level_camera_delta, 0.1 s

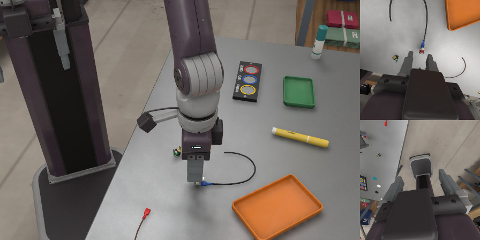R -241 381 540, 0 100 0, -94 0 -35, 94. L 29 597 509, 0 100 1, -4 1 -100, 36. Camera 646, 0 68 73, 100 0 0

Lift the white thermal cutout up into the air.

R500500500500500500500 L500512498
